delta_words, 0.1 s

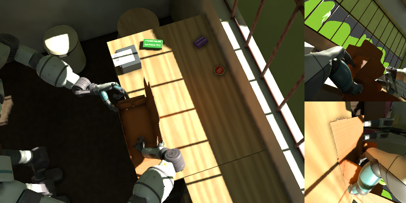R -62 1838 570, -6 51 86, -94 27 -22, 64, tips 21 16 153, 30 100 155, 6 100 154. L -215 1793 749, 66 16 -74, -70 49 -52, 45, tips 21 -13 153, 22 -102 155, 8 -54 93. Base. Camera 2644, -3 92 39, 100 3 0

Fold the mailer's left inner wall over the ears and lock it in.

R left 2 down 17 near 1 tipnear 1 tipright 2 open 3t499505499i511517500m500500500 L right 7 near 13 tipnear 2 cw 7 tipright 2 close 15t501498500i501503500m500501500 B500500500
